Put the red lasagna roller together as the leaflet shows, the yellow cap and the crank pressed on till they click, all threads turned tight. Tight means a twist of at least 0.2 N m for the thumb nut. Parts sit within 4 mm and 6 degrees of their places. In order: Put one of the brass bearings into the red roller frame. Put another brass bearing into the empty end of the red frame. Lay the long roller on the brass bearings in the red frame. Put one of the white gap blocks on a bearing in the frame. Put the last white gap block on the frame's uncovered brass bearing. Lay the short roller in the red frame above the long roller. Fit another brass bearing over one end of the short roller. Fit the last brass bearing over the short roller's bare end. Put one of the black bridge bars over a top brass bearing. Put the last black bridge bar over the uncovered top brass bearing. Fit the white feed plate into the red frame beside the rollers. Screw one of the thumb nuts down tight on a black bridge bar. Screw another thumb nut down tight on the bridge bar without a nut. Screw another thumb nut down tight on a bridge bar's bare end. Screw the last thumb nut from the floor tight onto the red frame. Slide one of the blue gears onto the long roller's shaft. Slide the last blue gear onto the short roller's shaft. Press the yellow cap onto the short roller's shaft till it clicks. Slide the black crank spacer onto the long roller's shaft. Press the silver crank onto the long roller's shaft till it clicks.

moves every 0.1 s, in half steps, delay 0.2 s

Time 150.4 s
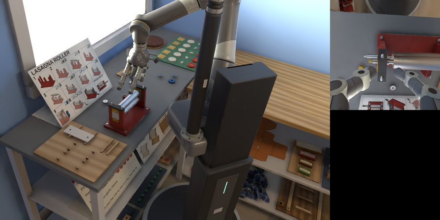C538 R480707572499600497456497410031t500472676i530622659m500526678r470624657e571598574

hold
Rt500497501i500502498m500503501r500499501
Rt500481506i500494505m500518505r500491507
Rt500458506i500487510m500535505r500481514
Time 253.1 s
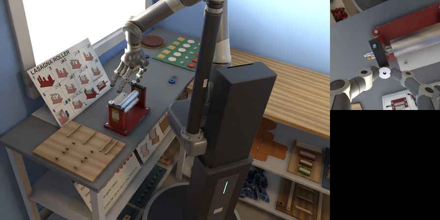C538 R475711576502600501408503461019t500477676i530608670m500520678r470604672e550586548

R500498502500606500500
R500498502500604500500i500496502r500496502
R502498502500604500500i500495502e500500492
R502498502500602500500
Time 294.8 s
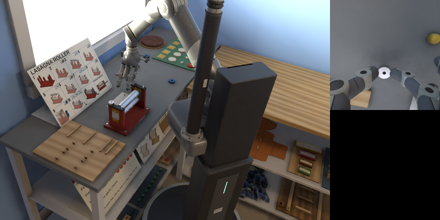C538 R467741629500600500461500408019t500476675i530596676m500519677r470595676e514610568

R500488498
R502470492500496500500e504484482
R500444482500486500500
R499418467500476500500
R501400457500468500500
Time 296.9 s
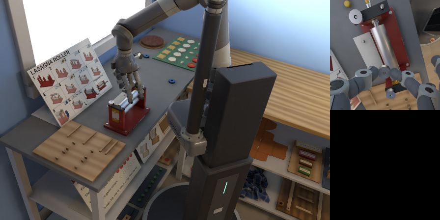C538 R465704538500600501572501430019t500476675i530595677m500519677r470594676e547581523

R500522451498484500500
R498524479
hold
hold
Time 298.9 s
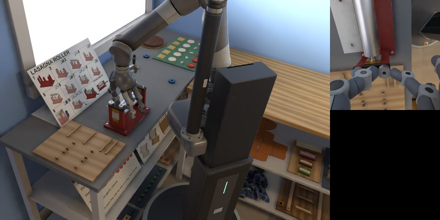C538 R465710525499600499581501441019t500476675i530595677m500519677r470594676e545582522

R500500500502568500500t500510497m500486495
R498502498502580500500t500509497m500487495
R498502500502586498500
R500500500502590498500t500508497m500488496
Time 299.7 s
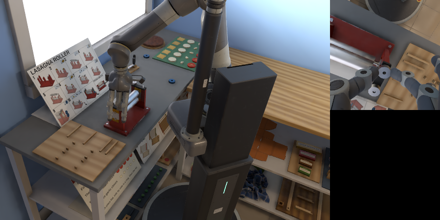C538 R465710525501600502464502407019t500476675i530595677m500519677r470594676e543582521

R500500502500598500500
R500500500500598500500
R500500500500598500500
R500500500500598500500
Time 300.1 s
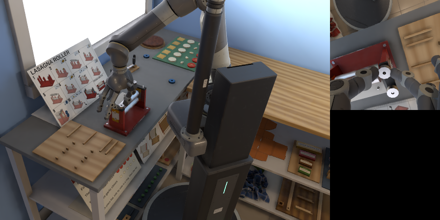C538 R464711525502600501414502449019t500476675i530595677m500519677r470594676e542582520

R500500500500598500500
R500500502500598500500
R500500500500598500500
R502500500500598500500
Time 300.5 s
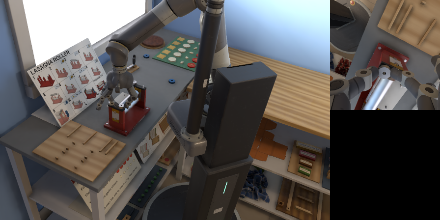C538 R464711525502600499403502523019t500476675i530595677m500519677r470594676e542582520

R502500500500598500500
R502500500500598500500
R502500500500596500500
R502500500500594500500
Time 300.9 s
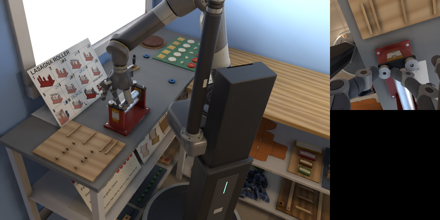C538 R464711525502600498446502584019t500476675i530595677m500519677r470594676e542582520

R502500500500594500500
R502500500500594500500
R502500498500592500500
R502500498500594500500
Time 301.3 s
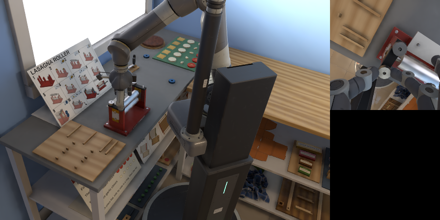C538 R465711525500600498525502597019t500477675i530595677m500519677r470594676e543582519

R500500498500594500500
R500500498500592500500
R500500498502590500500
R500500498502590500500
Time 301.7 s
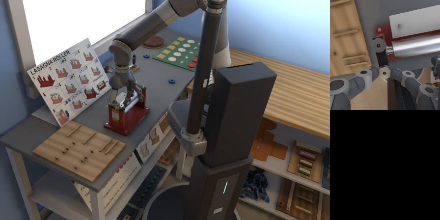C538 R465711525498600499583502556019t500477675i530595677m500519677r470594676e544582519

R500500498500590500500
R500500498500574500500
R500500500500538500500
hold
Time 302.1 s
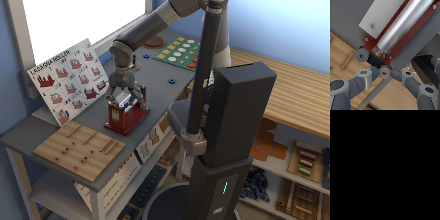C538 R465711525498600500600502504019t500477675i530595677m500519677r470594676e545582518

hold
R500498500500488500500t500506498m500490497
R500498500500472500500t500502499m500496499
R500496500500446502500t500499500m500501500
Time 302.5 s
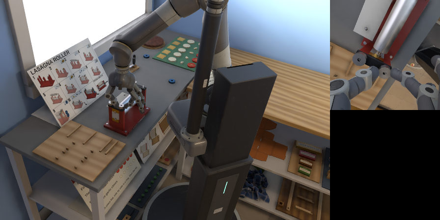C538 R465711525498600500600502506020t500477675i530595677m500520678r470594676e545582518

R500496500500420502500t500498500m500502500
R500496500500408500500t500497500m500502500
R500498502500406500500
R500500502500408500500i500502499m500502499r500502499
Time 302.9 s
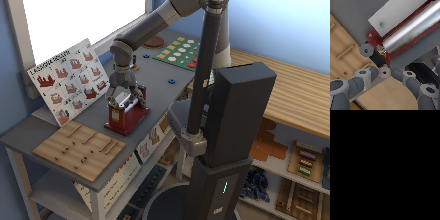C538 R465710525498600499584502555025t500474675i530595677m500522678r470594676e545581519

R500500500500408500500i500510495m500503500r500510495
R498500500500408500500i500517491r500516492
R498500500500408500500t500499501i500518489r500521488
R500500502500408500500i500515490m500501500r500515490e493502496
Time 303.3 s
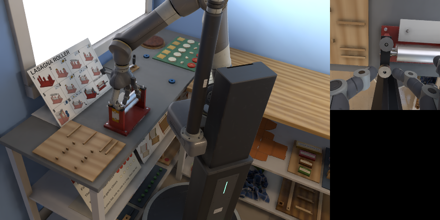C538 R465710525499600498527502596028t500473675i530604672m500525678r470603672e544582519

R500500500500406500500i500511491r500513490
R500500498500404498500i500509492m500501500r500508493
R500500500500404498500r500506495
R498500502500404500500i500505496
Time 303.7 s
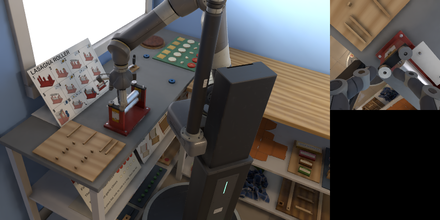C538 R465710525501600498455502589030t500472676i530618663m500526678r470621660e543582519

R500498500500404500500r500502499
R500498498500402500500i500505496
R500500498500400500500i500504496
R500500500500400500500
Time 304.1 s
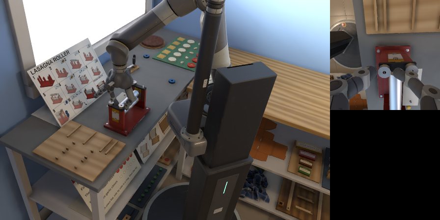C538 R464710525502600499406502534031t500472676i530622659m500526678r470625656e542582520

R500500500500400500500
R500500498500400500500
R502500498500402500500
R502500500500404500500
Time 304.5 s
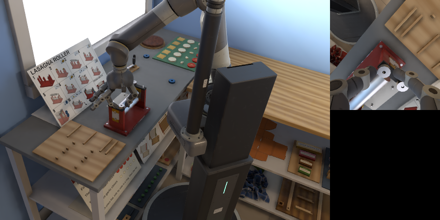C538 R464710525502600501414502450031t500472676i530625657m500526678r470625657e543582520

R500500500500404500500
R500500500500406500500
R500500500500404500500
R502500500500404500500
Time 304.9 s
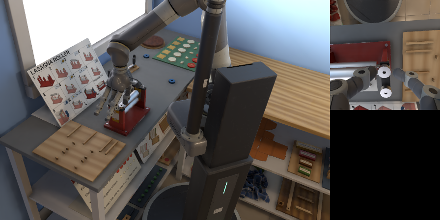C538 R464710525500600502471502404031t500472676i530625657m500526678r470625657e543582521

R502500500502406500500
R502500500502406500500
R502500500500408498500
R502502500500408500500
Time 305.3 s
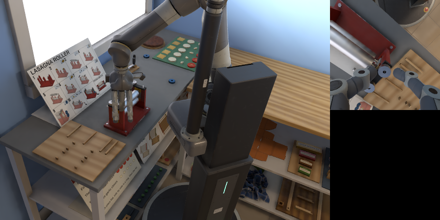C538 R465710525499600502535503406031t500472676i530625657m500526678r470625657e545582521

R500506500500410500500
R502506500500438500500
R500502500500474500500
hold
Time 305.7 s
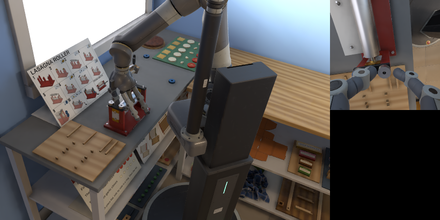C538 R465711525498600501583502445031t500472676i530625657m500526678r470625657e545582522

hold
R500500502500504500500t500502500m500499500
R500500502500506500500t500505500m500495500
R502500500500510500500t500505500
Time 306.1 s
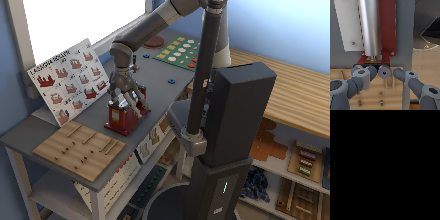C538 R465711525498600501584502446030t500472676i530625657m500526678r470625657e545582522

R502500500500522500500t500505500m500495500
R500498500500550500500t500501500m500495500
R500500500500578500500m500495500
R500500498500592500500t500503499i500499501m500497499
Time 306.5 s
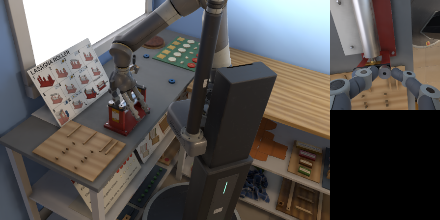C538 R465711525498600502571502429022t500476676i530625657m500521678r470625657e545582522

R498500500500594500500t500507498i500495505m500492497r500497503
R498500500500594500500t500511496i500493506m500488495r500492506e494500490
R498498500500596500500i500493506r500491508
R498498500500596500500t500510497i500492506m500487495r500492506
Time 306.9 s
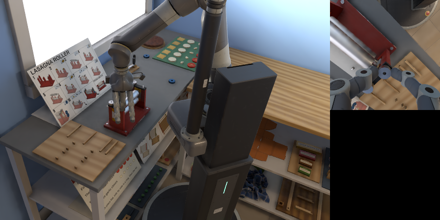C538 R465711525500600502506502400020t500477676i530621660m500520678r470621660e543582521

R500498500500596500500i500492506r500492506
R500498500500596500500i500492506r500492506
R498498500500596500500i500492505r500492505
R498498502500598500500i500492505r500493504
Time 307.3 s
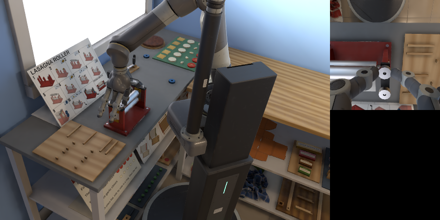C538 R465711525502600502429503429019t500477676i530611668m500520678r470610669e542582520

R500498502500600502500
R500498502500600500500i500493504r500494503
R500498502500600500500r500494503
R500498502500600500500
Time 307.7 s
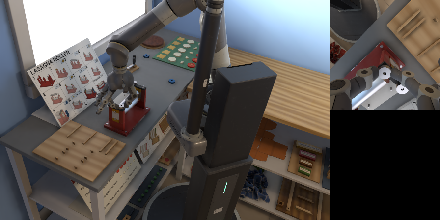C538 R464711525503600500400503499019t500477676i530602673m500520678r470602673e541582520

R500498502500600500500i500497501r500495502
R500498502500598500500
R500498502500596500500i500497501r500496502
R502498500500596500500i500496501r500498501
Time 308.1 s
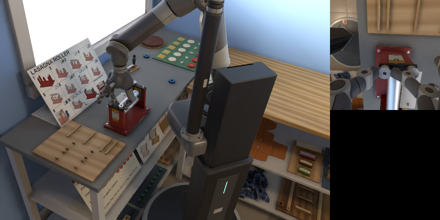C538 R464711525502600498421503562019t500477676i530598675m500520678r470597675e542582520

R502498500502596500500
R502498502502596500500
R502498500500596500500
R502498500500596500500
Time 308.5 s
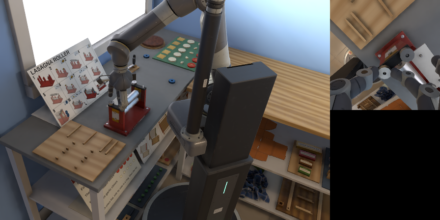C538 R465711525501600498484502599019t500477676i530594676m500520678r470595676e543582519

R502498500500594500500
R502498500500592502500
R502498500500590500500
R502498500500590500500
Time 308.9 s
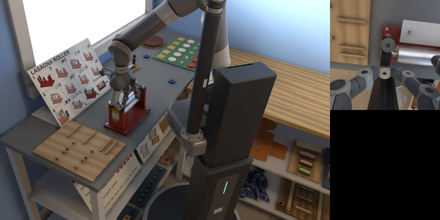C538 R465711525499600498555502584019t500477676i530594676m500520678r470595676e544582519

R502498500500592500500
R502498498500592500500
R500498498500586500500
R500498500500552500500
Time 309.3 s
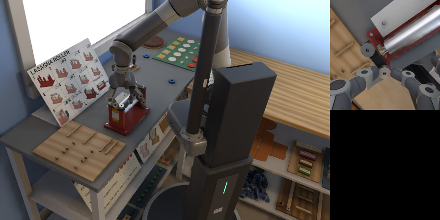C538 R465711525498600499596502528019t500477676i530594676m500520678r470595676e544581518

R502498500500516500500
hold
hold
R502496500500488500500t500505499m500493498
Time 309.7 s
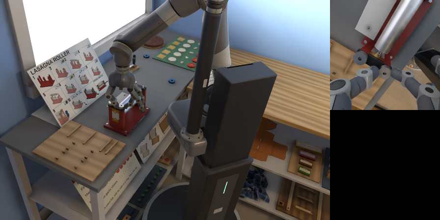C538 R465711525498600500600502505019t500477676i530594676m500520678r470595676e545581518

R502496500500472500500t500501500m500499500
R500494500500446500500t500499500m500502500
R500494500500420500500t500497500m500503500
R500496500500408500500t500496499m500504499
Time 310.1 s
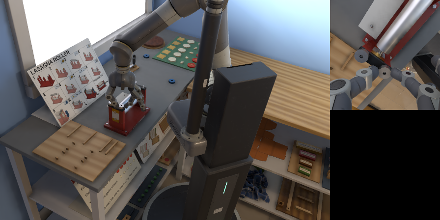C538 R465710525498600499596502528022t500476677i530594676m500521678r470595676e545581518

R500498502500406500500t500496499i500509496m500504499r500509496
R500498502500408500500i500519490m500503500r500517491
R500500500500408500500r500520488
R500500500500408500500i500516489r500518487e495502495
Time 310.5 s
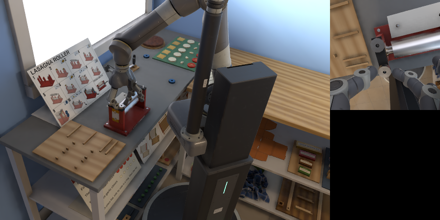C538 R465710525499600498554502584030t500472676i530603672m500525677r470603673e545581519

R500500502500408500500i500513490r500513490
R500500498500408500500i500511492r500509493
R500500500500406500500r500505496
R498500500500404500500t500501500i500503498
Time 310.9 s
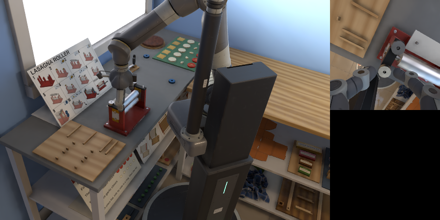C538 R465710525500600498485502599031t500471676i530622659m500526678r470622659e544582519

R498500500500404500500
R500500500500404500500r500501499
R500498500500404500500
R500498500500404500500
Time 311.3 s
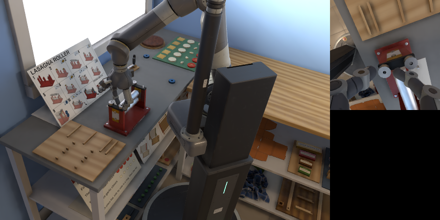C538 R464710525501600499422502562031t500472676i530624658m500526678r470623658e543582519

R500500500500402498500i500501499
R500500498500400498500
R500500498500400500500
R500500500500400500500
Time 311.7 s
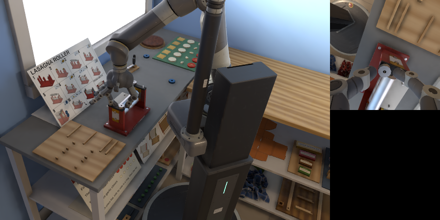C538 R464710525503600500401503490030t500472676i530623658m500526678r470623658e542582520

R502500500500402500500i500502498
R500500498500404500500
R502500498500404500500
R502500500500404500500
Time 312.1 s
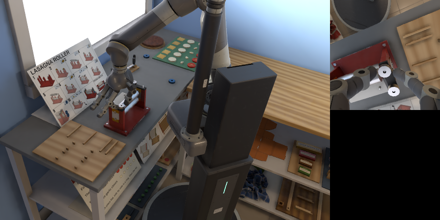C538 R464710525502600502435502424030t500472676i530623659m500526678r470623658e543582520

R500500502500404500500
R500500500500404500500
R502500500500406500500
R502500500500406500500
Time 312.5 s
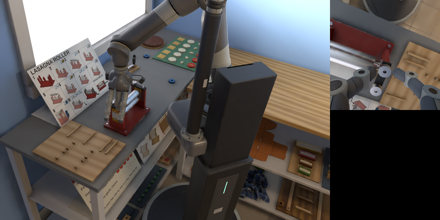C538 R465710525500600502514502401030t500472676i530623659m500526678r470623658e544582521

R502500500500408500500
R502502500500408500500
R502506500500410500500
R500506500500436500500
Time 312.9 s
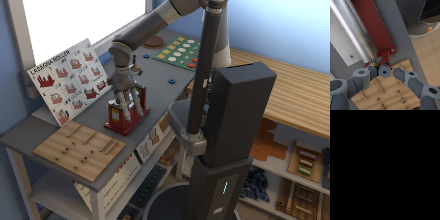C538 R465710525498600501576502435030t500472676i530623659m500526678r470623658e545582521

R500502500500474500500
hold
hold
R500500500500504500500t500501500i500502498m500499500
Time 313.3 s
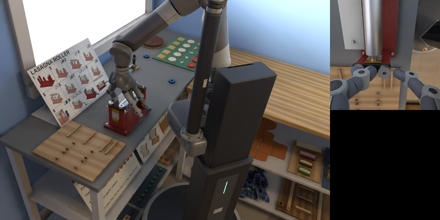C538 R465711525498600501588502452030t500472676i530623659m500526678r470623658e545582522

R500500500500506500500t500505500m500495500
R500500500500510500500
R500498500500522500500t500505500m500495500
R500498500500550500500t500499500m500495500
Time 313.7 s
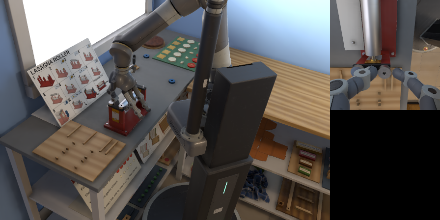C538 R465711525498600501585502448024t500475676i530622659m500522678r470623658e545582522

R500500500500578500500t500499500m500495500
R500500498500590500500t500503499i500502498m500496499r500501499
R498500500500592500500t500508498i500499500m500492497r500498502
R498500502500592500500t500511497i500495504m500488495r500494505e494500490
